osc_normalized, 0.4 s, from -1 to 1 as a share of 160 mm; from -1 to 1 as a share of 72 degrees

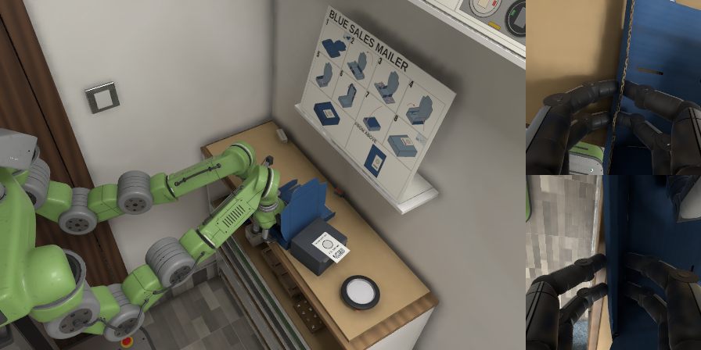R 654 -120 898, 15 3 -99, 97 16 16, 16, tips 18 -14 145, 18 18 145, -18 17 145, -18 -13 145. L 708 1 896, 39 -1 -92, 29 -95 13, 0, tips 19 12 139, 18 -1 141, -18 -8 137, -18 5 139. Base. Camera 189 -841 2050, 35 59 -73, 86 -51 0

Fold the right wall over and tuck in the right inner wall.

[-0.006, 0.000, -0.001, -0.002, 0.004, 0.000, 1.00, -0.001, 0.036, -0.007, 0.000, -0.044, -0.010, 0.000, -0.041, -0.011, 0.000, 0.048, -0.015, 0.000, 0.000, 0.000, 0.000, 0.000, 0.000, 0.99, 0.000, -0.021, -0.021, 0.000, 0.001, -0.007, 0.000, 0.000, 0.000, 0.000, 0.000, 0.000, 0.000, 0.000, 0.000]
